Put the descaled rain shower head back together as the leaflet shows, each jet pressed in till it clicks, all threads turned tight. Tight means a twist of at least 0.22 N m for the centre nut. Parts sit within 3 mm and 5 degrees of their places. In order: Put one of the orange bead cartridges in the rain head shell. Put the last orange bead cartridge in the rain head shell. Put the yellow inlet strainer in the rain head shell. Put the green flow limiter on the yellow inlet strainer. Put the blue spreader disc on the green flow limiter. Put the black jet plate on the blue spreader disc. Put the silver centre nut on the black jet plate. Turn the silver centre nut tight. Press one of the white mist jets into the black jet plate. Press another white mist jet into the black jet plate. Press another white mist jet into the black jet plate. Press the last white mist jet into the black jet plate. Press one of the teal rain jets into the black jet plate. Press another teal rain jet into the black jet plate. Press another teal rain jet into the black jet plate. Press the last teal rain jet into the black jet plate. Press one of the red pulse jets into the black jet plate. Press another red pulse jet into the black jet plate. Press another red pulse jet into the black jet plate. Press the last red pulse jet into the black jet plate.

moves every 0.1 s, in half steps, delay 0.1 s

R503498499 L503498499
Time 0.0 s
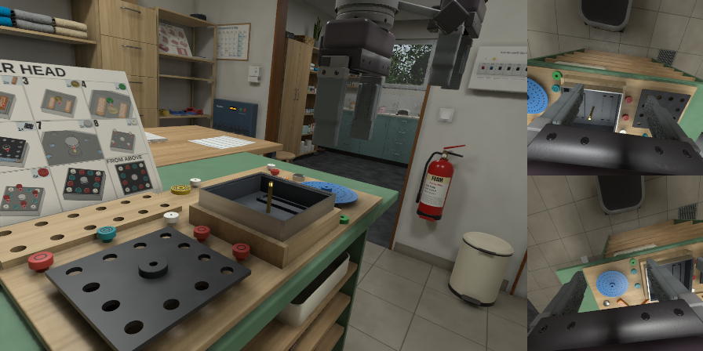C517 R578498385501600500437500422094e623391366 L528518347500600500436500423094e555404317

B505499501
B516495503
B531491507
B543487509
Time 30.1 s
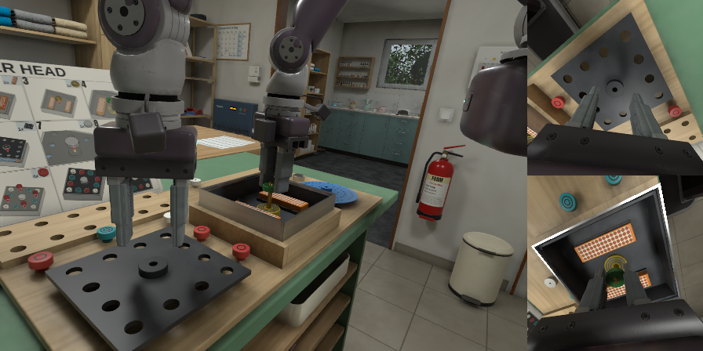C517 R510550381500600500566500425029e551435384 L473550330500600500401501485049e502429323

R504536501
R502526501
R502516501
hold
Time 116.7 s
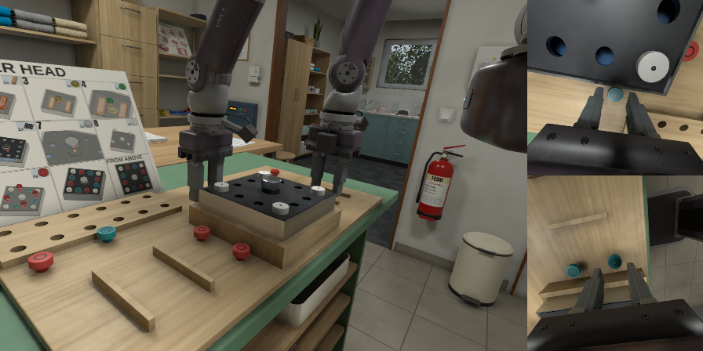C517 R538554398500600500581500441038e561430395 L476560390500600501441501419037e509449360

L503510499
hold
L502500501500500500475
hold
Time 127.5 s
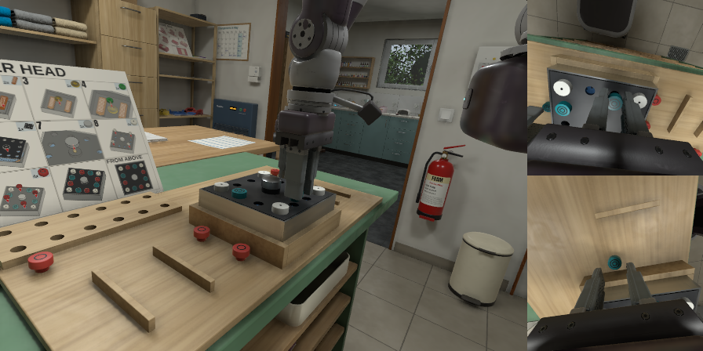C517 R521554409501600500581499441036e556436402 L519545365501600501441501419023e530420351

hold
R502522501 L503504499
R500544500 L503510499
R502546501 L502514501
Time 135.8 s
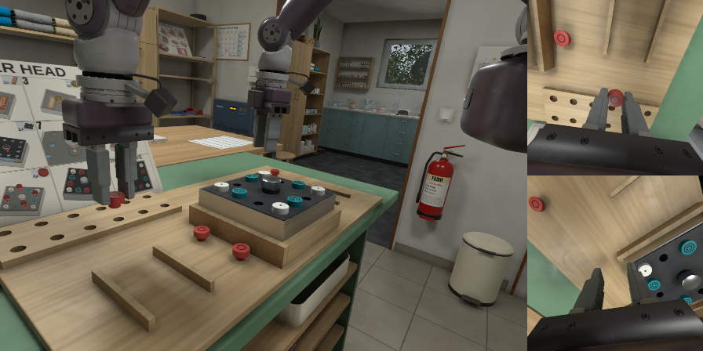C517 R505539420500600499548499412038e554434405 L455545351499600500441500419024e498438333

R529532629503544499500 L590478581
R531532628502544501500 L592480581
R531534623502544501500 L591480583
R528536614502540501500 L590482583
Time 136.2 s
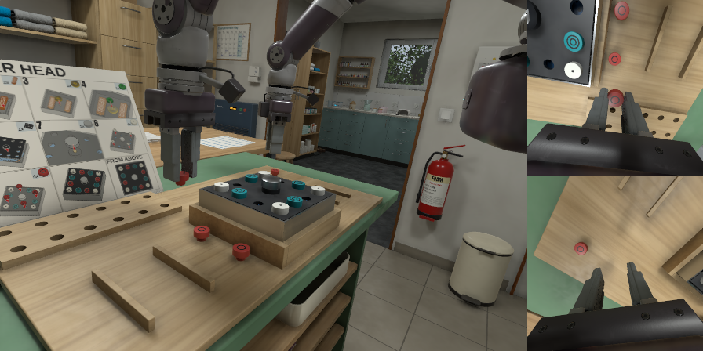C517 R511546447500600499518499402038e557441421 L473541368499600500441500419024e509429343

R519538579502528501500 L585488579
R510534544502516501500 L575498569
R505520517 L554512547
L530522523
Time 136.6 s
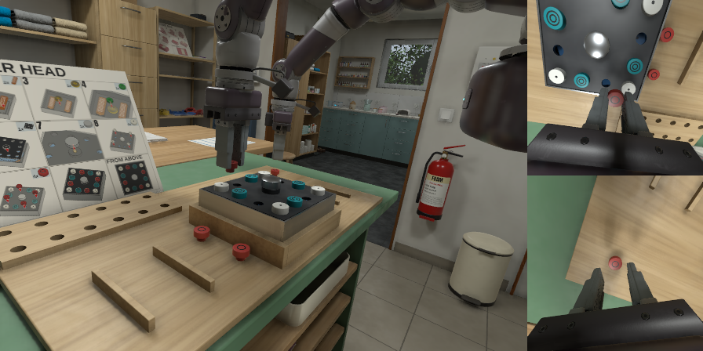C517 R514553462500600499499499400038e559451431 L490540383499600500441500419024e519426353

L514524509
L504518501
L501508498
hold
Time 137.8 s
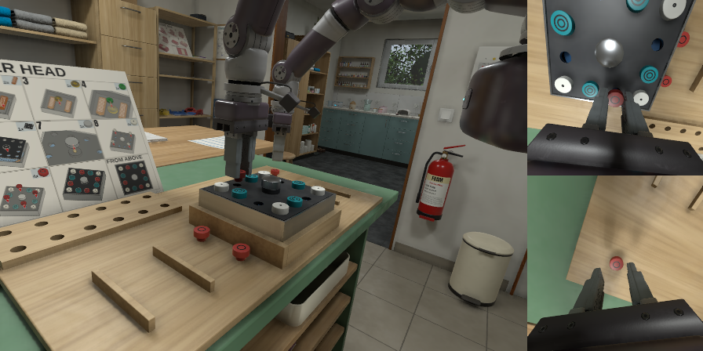C517 R514554462500600499500499400038e559452431 L493544385500600501441501419024e520429357

R499544496 L498516499
R499530497 L500518500
R501518498 L501518498
R503510499 L503518499
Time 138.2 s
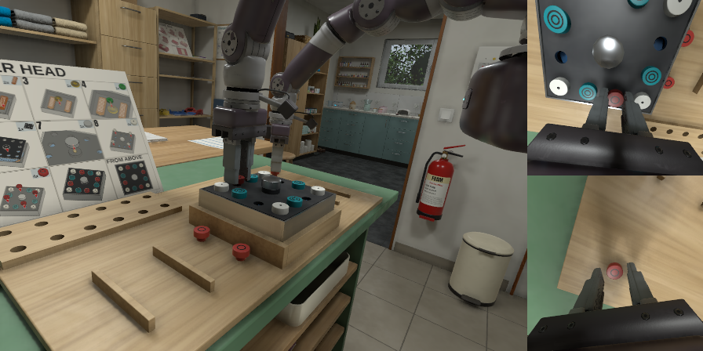C517 R514561461500600499500499400038e558459431 L492547385500600501441501419024e519432358

L503518499
L503522499
hold
L503520499
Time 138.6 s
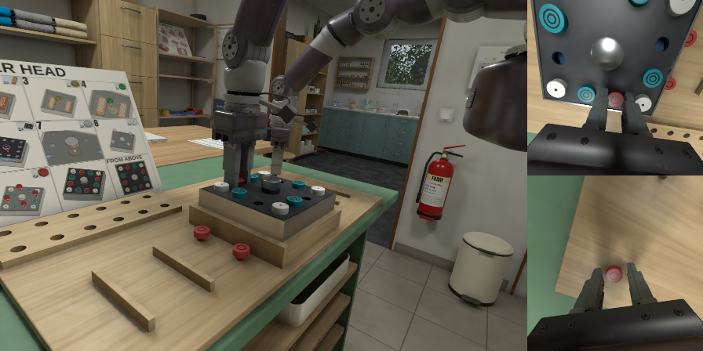C517 R514563461500600500500500400038e558461431 L492549385500600501441501419024e518433358

R498500499 L503512499
L503502499
L503500499
hold
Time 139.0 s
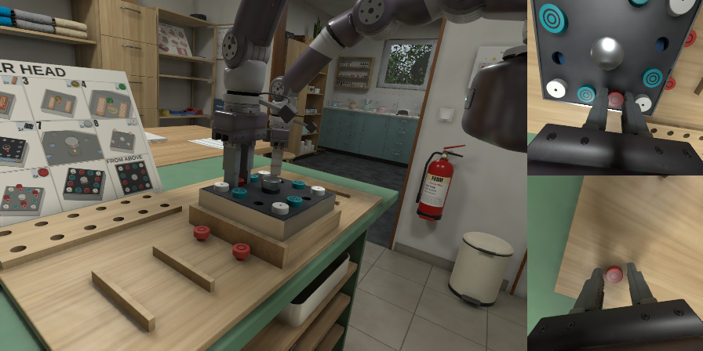C517 R514564461500600499500499400038e558461431 L492549385500600501441501419024e519433358

hold
hold
R503498499500500500475 L503500499500500500510
L503500499500500500506
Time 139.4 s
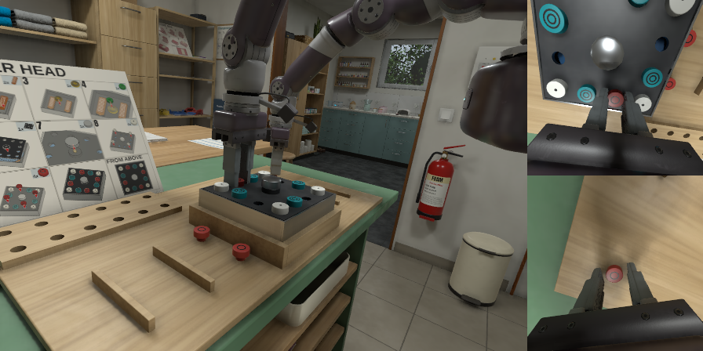C517 R514564461500600500500500400038e558461431 L492549385500600501441501419024e519433358

L503498499
hold
R501494496 L503494499
R501474490 L501472498500502500500
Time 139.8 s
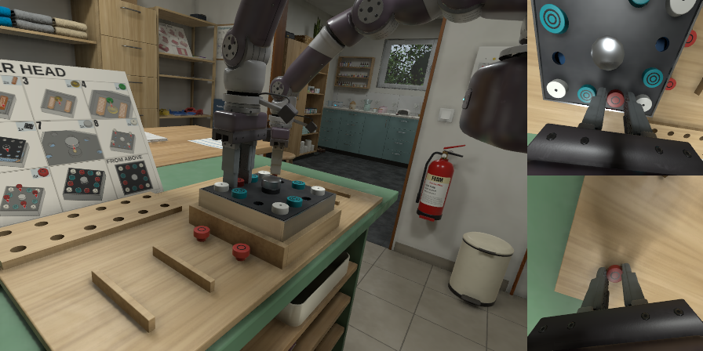C517 R514564461500600499500499400024e558461431 L492549385500600501441501419030e519432358

R501448479 L498448493500508500507
R502432448 L493450478500536500500
R505430415 L486466461500566500500
R502438393 L481486453500584500500
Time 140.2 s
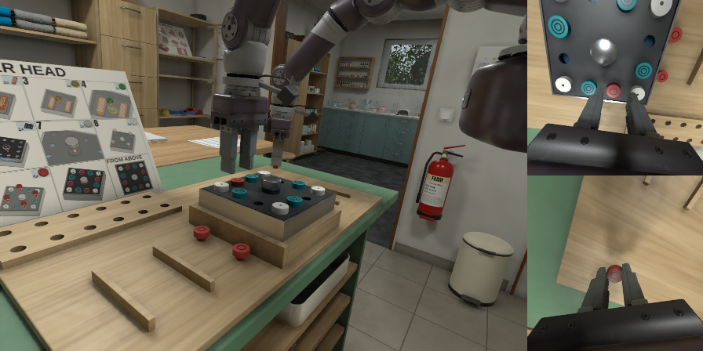C517 R513555456499600500499500400024e558450428 L492541383500600501432501427037e520426355

R501454384 L479502450500588500500
R502468380 L479510452500588500500
R503474378 L481510453500588500500
R504476376 L482510454499588502500
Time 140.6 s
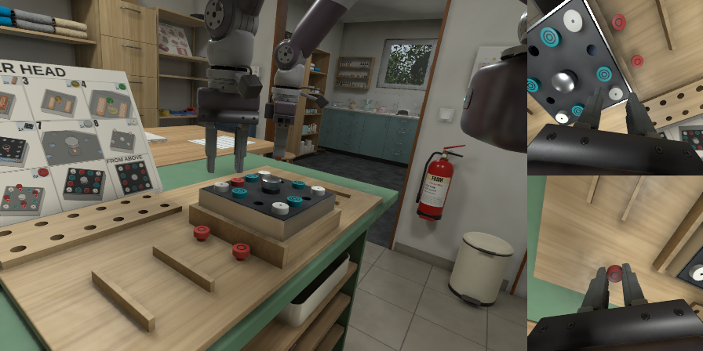C517 R513544432500600501500501400024e558435414 L487540373501600501402501482037e517425349

R504478376 L482514454499588502500
R504484381 L484528456499580502500
R503492391 L485542463499566502500
R502508422 L493548478500540500500
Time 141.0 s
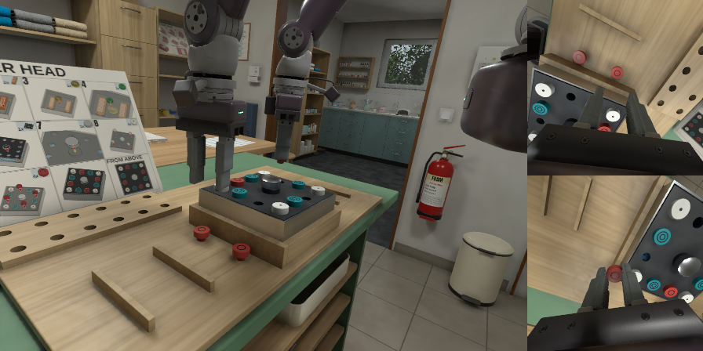C517 R514540406500600501499501400024e558429399 L482544364501600500410501544037e512427344

R503522456 L498542495
R502524484 L502524501499502502500
R501518496
R504510499
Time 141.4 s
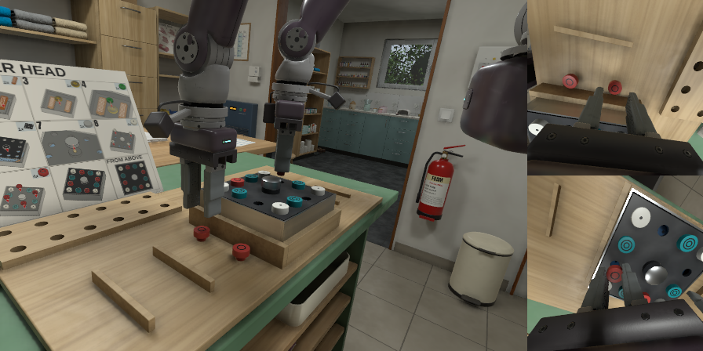C517 R513543395500600500499500400024e556431392 L481553361502600500419501559037e509434344

L504498499
R503498499
hold
hold
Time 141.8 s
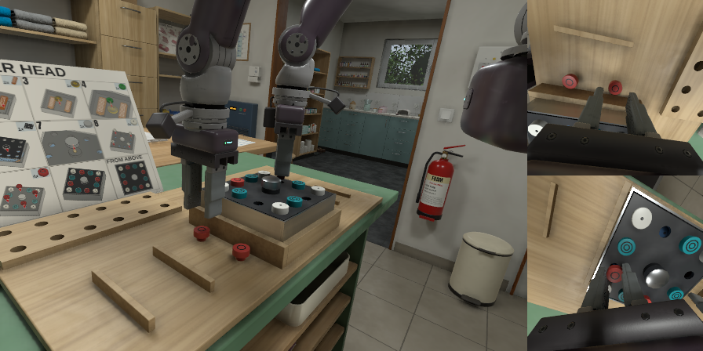C517 R514545395500600500500500400024e556432392 L481553361501600500419500559037e509434344

hold
R504498501
R506498502
hold
hold
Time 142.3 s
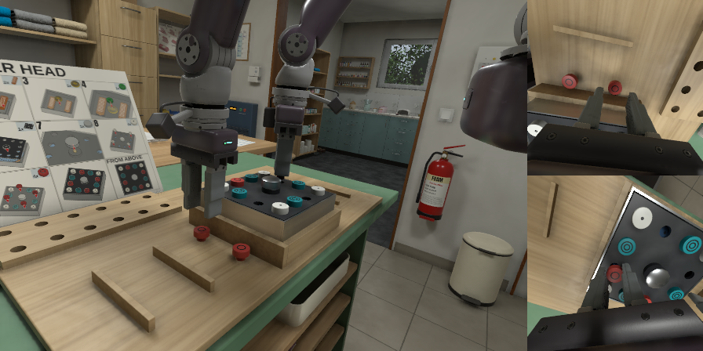C517 R514545395500600500500500400024e556431392 L481553361501600500419500559037e509434344

L502498501
hold
R502502501 L502510501
R502506501 L504532499
R502512501 L504542499
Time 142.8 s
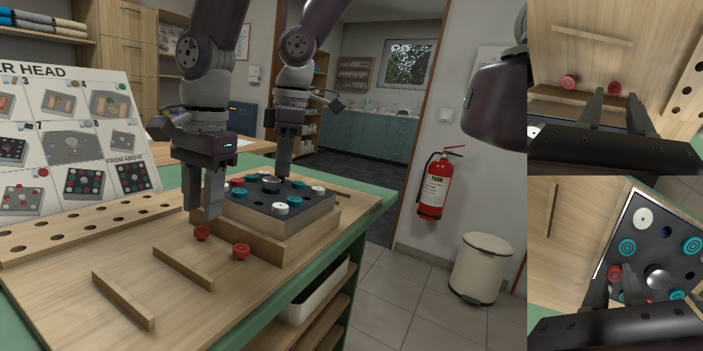C517 R514545395500600500500500400024e556432392 L481554361501600500419501559037e508435344

R502516501 L503536499
R502518501 L503524499
R502518501 L502514501
R502516501499500502500 L504506501
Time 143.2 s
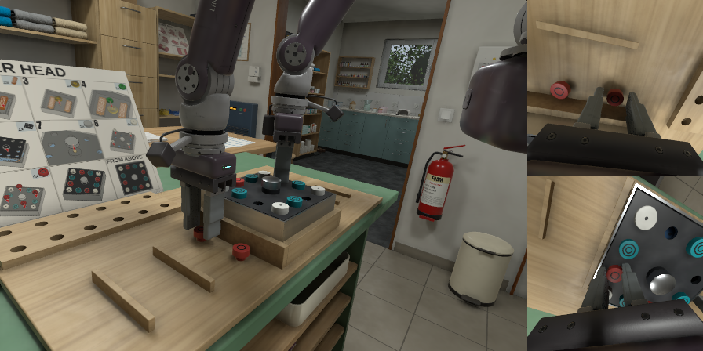C517 R514549395500600500500500400024e554434393 L481562361501600500419501559037e506441346

R502522501 L502502501
R502526501
hold
R502518501
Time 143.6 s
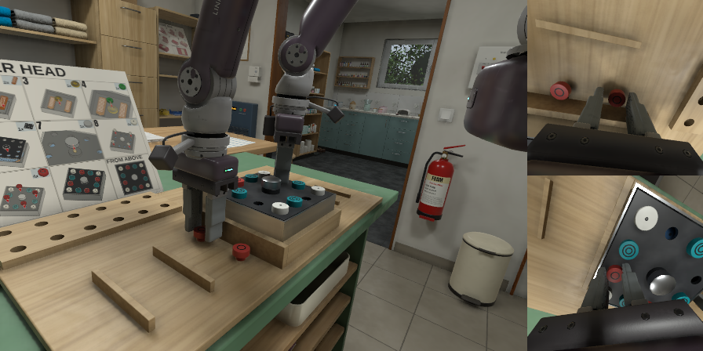C517 R514549395499600500499500400024e554435393 L482563361500600500419500559037e506443346

R502506501
R502500501
hold
hold
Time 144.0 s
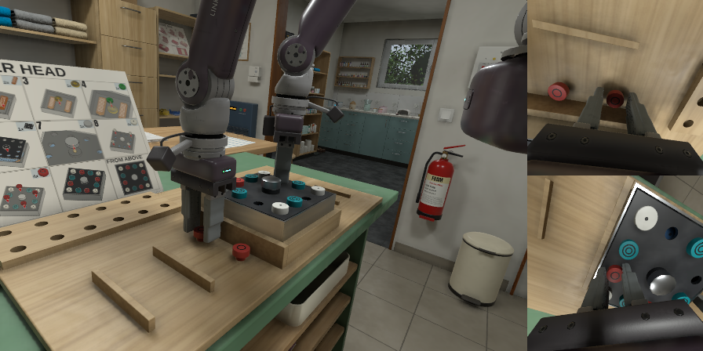C517 R514549395500600500499500400024e554435393 L481563361501600500419501559037e506443346

hold
hold
R502500501500500500510 L502498501500500500475
R502500501500500500506
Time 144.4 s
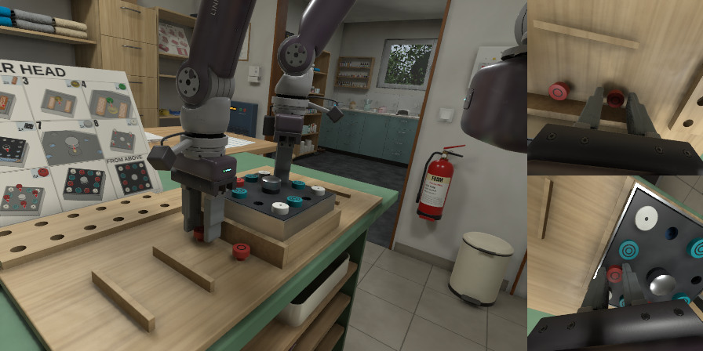C517 R514549395500600500499500400024e554435393 L481563361501600500419500559037e506442346

hold
hold
R504482501 L503486499
R506456502 L503462499
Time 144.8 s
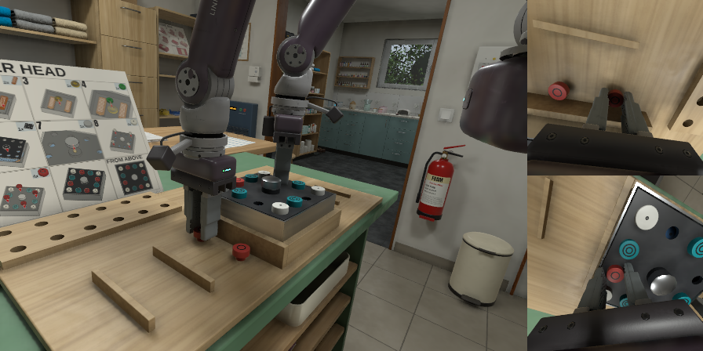C517 R514549395500600500499500400030e554435393 L481563361501600500419501559023e506442346

R517442525500500500530 L504432501
R537442562 L508402503
R553454591 L526396505
R560470602 L552408510
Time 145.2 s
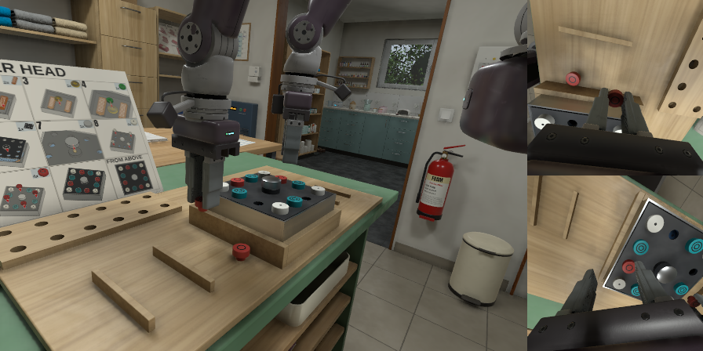C517 R518538404499600499499499400060e560426396 L482547361500600501419500559023e510431344

R553482591 L574442513
R537490564 L590490515
R521494537 L581520512
L553528506
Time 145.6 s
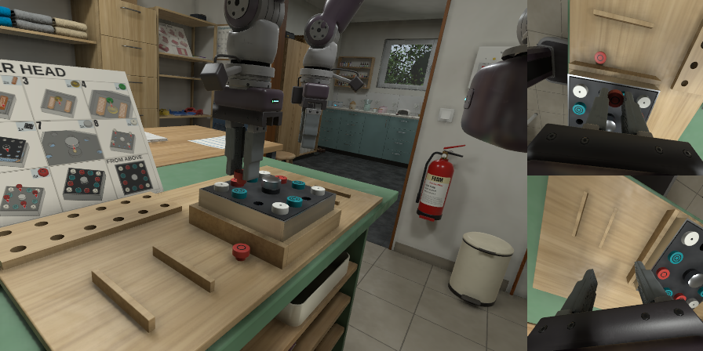C517 R528534420499600499500499400060e567420407 L498539363500600500419500559023e521419344

L528526504
L513522500
L504514499
hold
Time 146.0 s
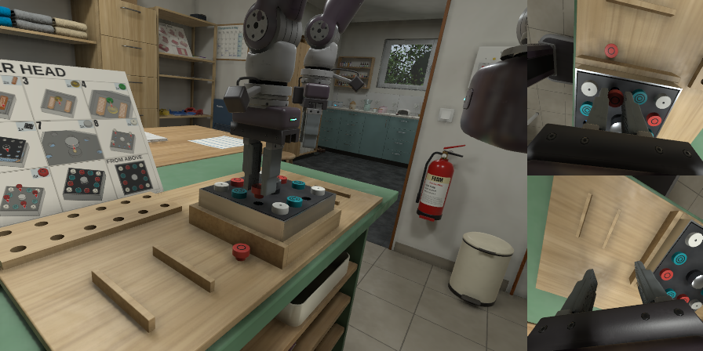C517 R528534421500600499499499400060e567420407 L503544364501600500419501559023e522422347

hold
hold
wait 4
L503504499
L504510499
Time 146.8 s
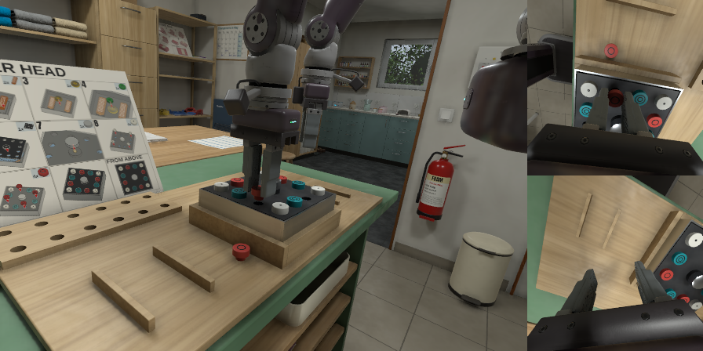C517 R528534421500600499499499400060e567420407 L503545364501600500419501559023e522422347

R501500498 L503516499
L503518499
L503518499
R503498499 L503516499
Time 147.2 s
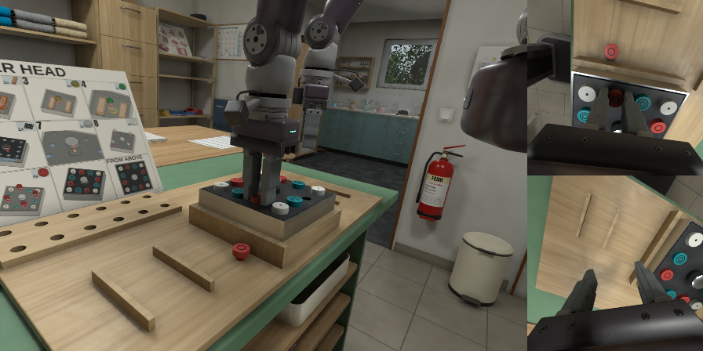C517 R528534421500600499499499400060e567420407 L503548364501600500419501559023e521425348

L503518499
L503522499
hold
hold
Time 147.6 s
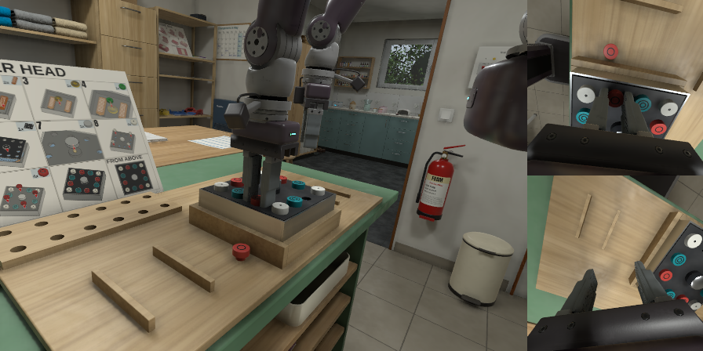C517 R529534421500600500500500400060e567420407 L503549364500600500419500559024e520426349

L503512499
L503502499
L503500499
hold
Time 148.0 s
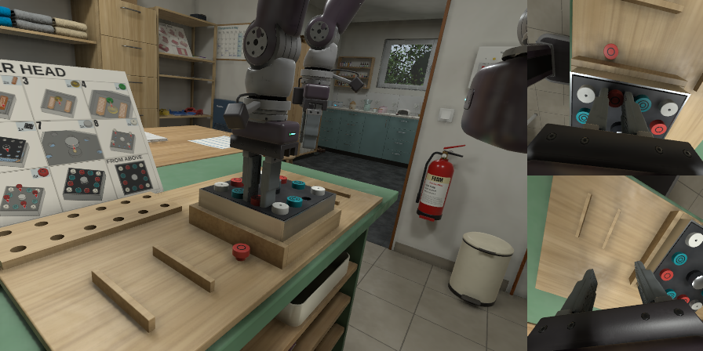C517 R528534421500600499499499400060e567420407 L503549364501600500419500559023e521426349

hold
hold
L503498499498500499510
L503498499498500499507
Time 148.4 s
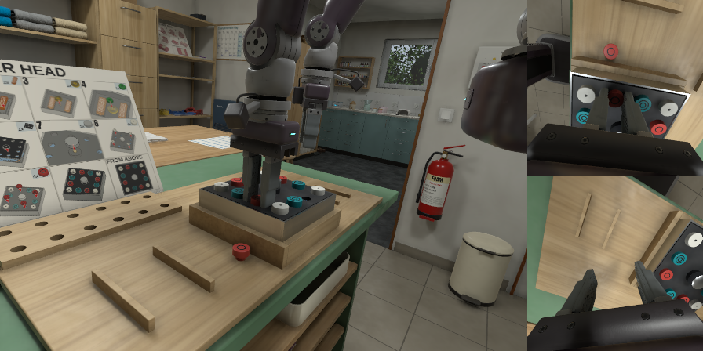C517 R528534421500600499499499400060e567420407 L503549364500600500419500559023e521426349

hold
hold
L503496499
L503476499
L500456494502500501507
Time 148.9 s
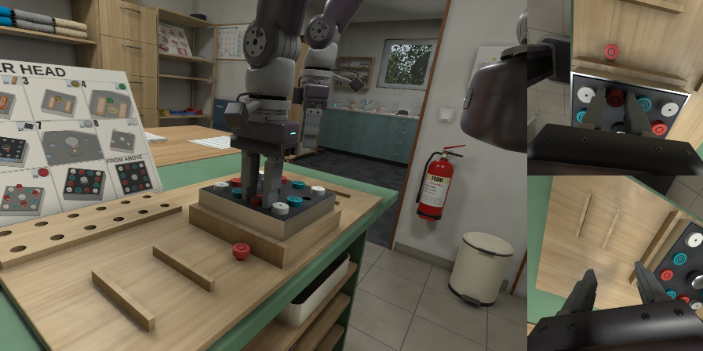C517 R528534421500600499499499400060e567420407 L503549364501600499419501559030e521425349

L490460462
L480482431
L477522426
L483556441498500499500
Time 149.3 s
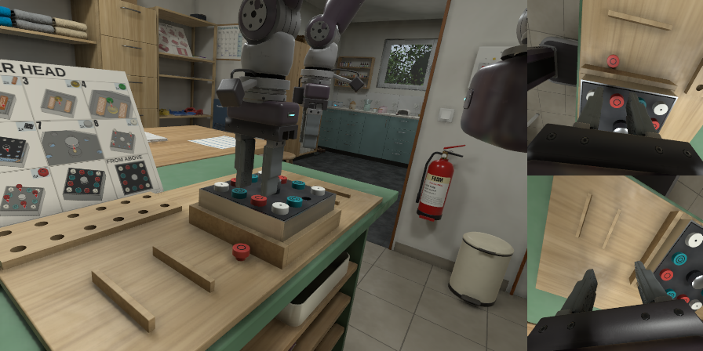C517 R528534421500600499499499400060e567420407 L501542357500600501419500559037e521419342

L490558467
L500542489
L503522499
hold
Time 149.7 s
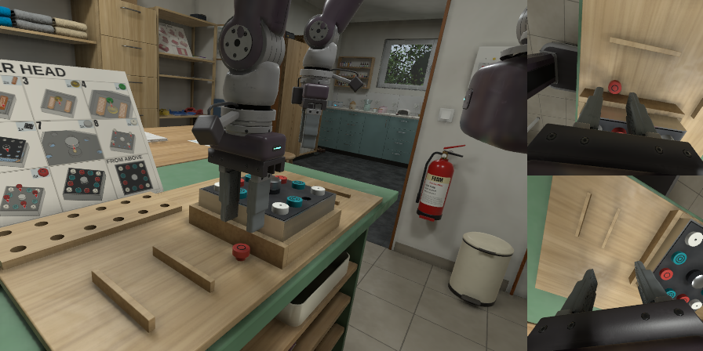C517 R528534421500600499499499400060e567420407 L498551349501600500419501559037e514428340

hold
hold
L503522499
L503544499
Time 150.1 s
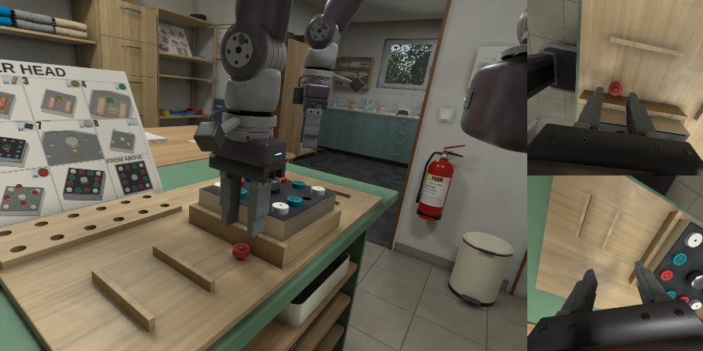C517 R528534421500600499499499400060e567420407 L498553349501600500419501559037e514428340

L503544499
L503530499
L503516499
L504508499
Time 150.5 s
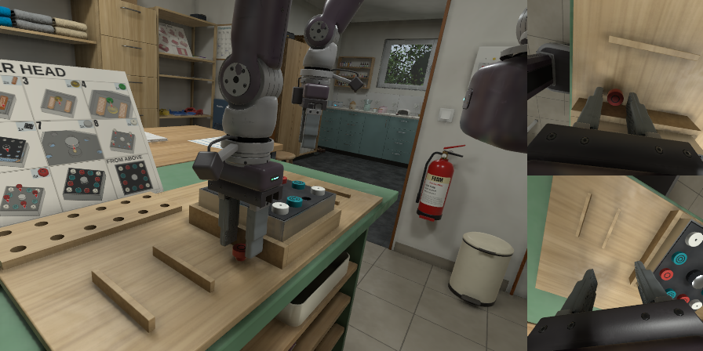C517 R528534421500600499499499400060e567420407 L498561349501600500419501559037e510436341

L502502501
L502500501500500500475
hold
hold
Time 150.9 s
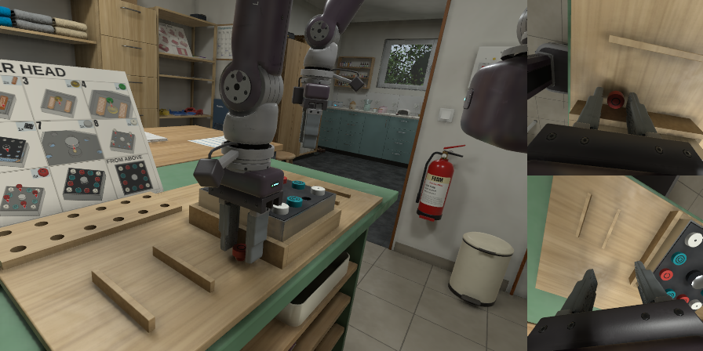C517 R528534421500600499499499400060e567420407 L498563349501600500419501559036e510437342

hold
L503494499
L503474499
L502448501
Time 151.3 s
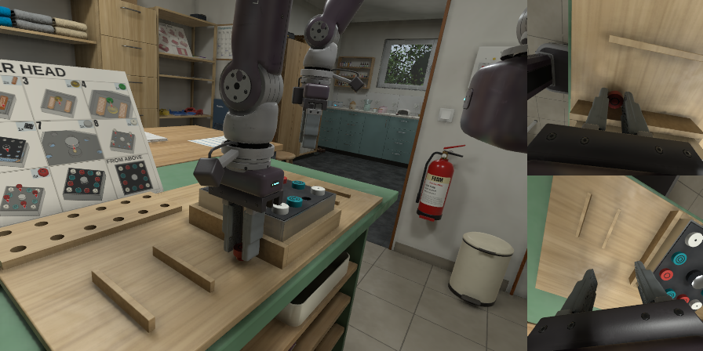C517 R528534421500600499499499400060e567420407 L498563349501600500419501559024e510437342

L504416501
L508398507500498500500
L530406528500490500500
L555428554499482497500
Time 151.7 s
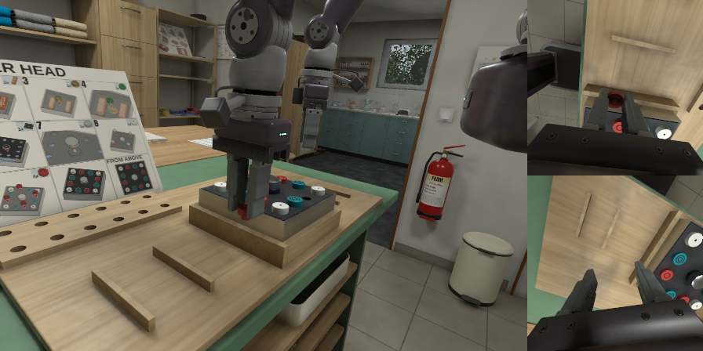C517 R528534421500600499499499400060e567420407 L499544350500600500418500558024e517423339

L574458573499476497500
L581484582501472498500
L582504580503472499500
L575516571503474499500
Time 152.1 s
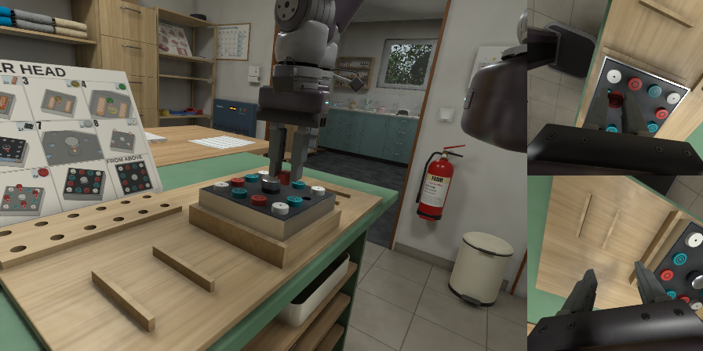C517 R528534421500600499499499400060e567420407 L515537365500600499409500542024e530414346

L551524548501482498500
L529528525
L514526509503496499500
L506520502
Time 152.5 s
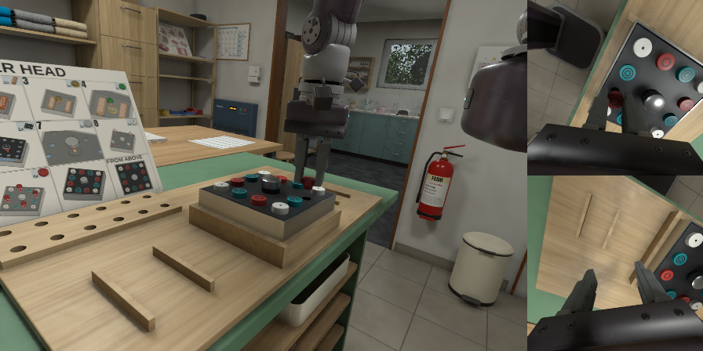C517 R528534421500600499499499400060e567420407 L524542374501600499405501532024e536418355

L500510500
hold
hold
hold
hold
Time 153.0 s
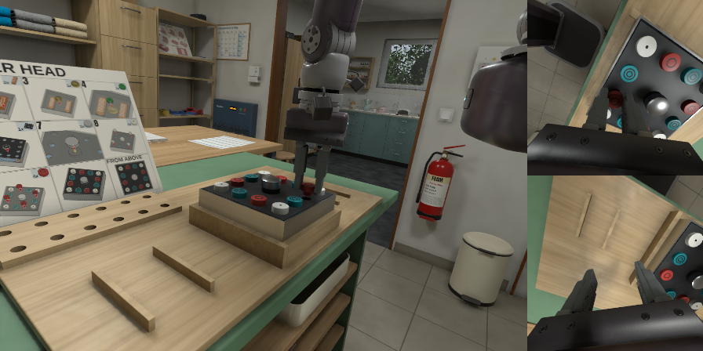C517 R528534421500600499499499400060e567420407 L524544374501600500405500531024e535421356

hold
L501500496
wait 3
L502504501
L502510501
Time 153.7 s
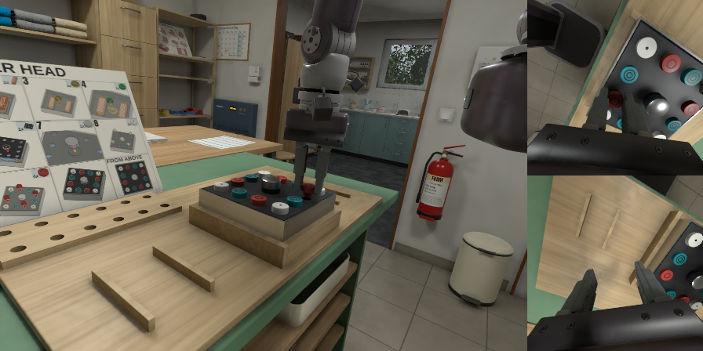C517 R528534421500600499499499400060e567420407 L524545374501600500405500531024e535421356

L500514500
L500516500500500500500
L503518499
L503518499
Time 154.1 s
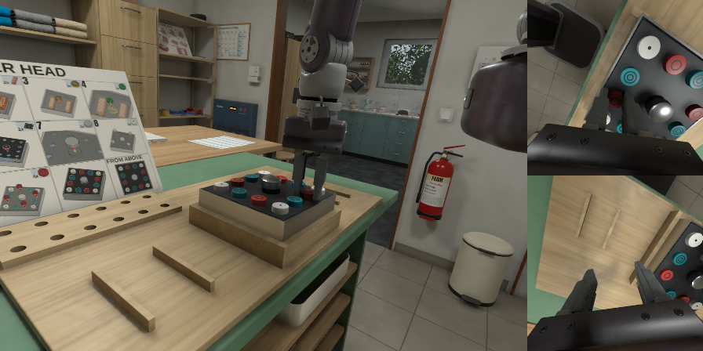C517 R528534421500600499499499400060e567420407 L524548374501600500405501531024e534423358

L503518499
L503522499
L503524499
L503522497
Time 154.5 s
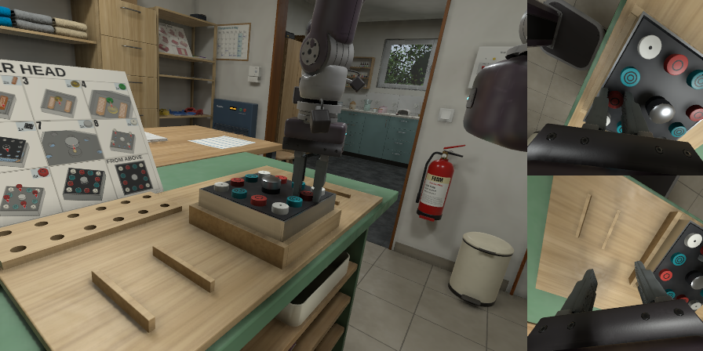C517 R528534421500600500500500400060e567420407 L524549374500600501405500531024e534424358

L503510497
L503500497
L503498497
hold
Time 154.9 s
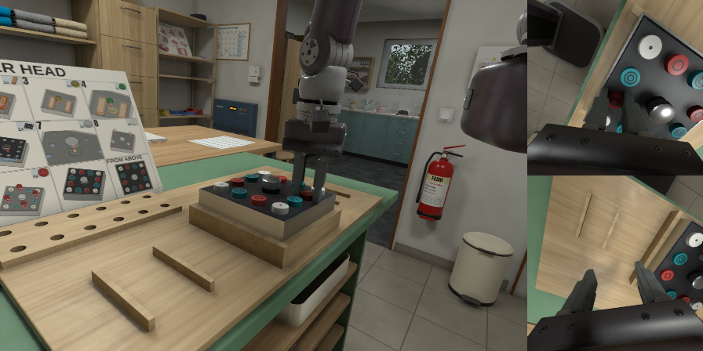C517 R528534421500600499499499400060e567420407 L524549374501600500405500531024e534424358

hold
hold
L503498497498500499510
L503498497498500499506
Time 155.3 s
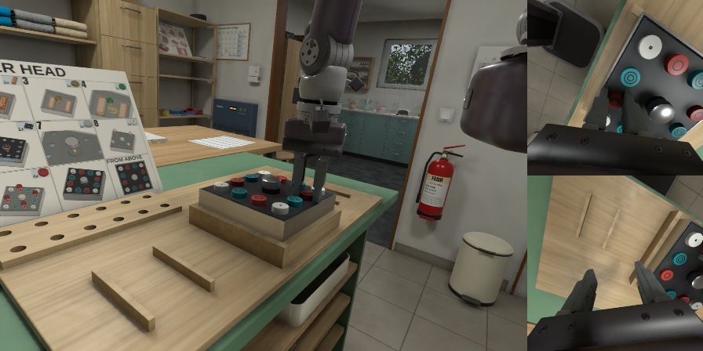C517 R528534421500600499499499400060e567420407 L524549374500600501405500531024e534424358

hold
hold
L500494500
L499472497
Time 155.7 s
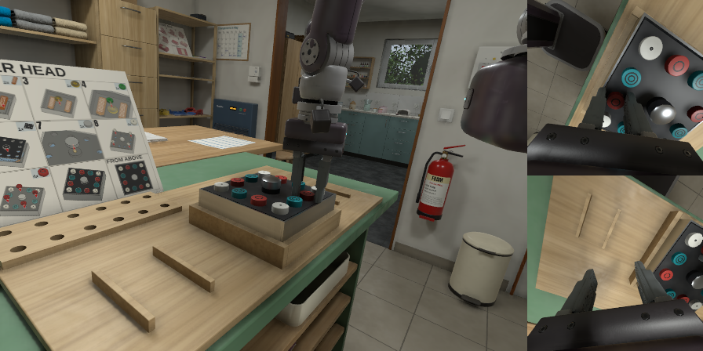C517 R528534421500600499499499400060e567420407 L524549374501600500405501531030e534424358

L496444492
L487416476
L474402459500500500530
L457418436
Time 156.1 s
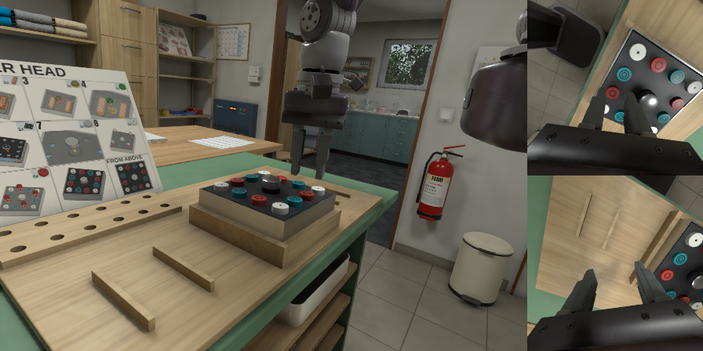C517 R528534421500600499499499400060e567420407 L522538372501600500405501531030e536415352

L449446423
L456468433
L469480455
L485490478
